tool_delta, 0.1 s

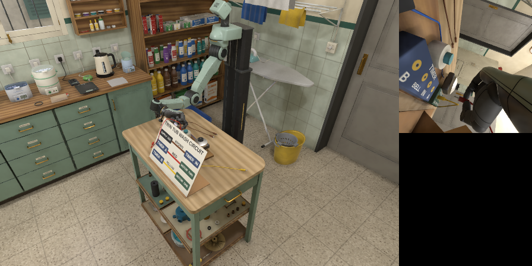R -128 938 1358, 27 30 -92, 96 -8 26, 0, tips 18 42 129, 25 65 132, 8 55 75, -14 52 67. Base. Camera 1077, -1 58 81, 100 1 0

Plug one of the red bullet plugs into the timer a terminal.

R494498490502502501501t502508497i502489493m500500500r500500500 B500500500
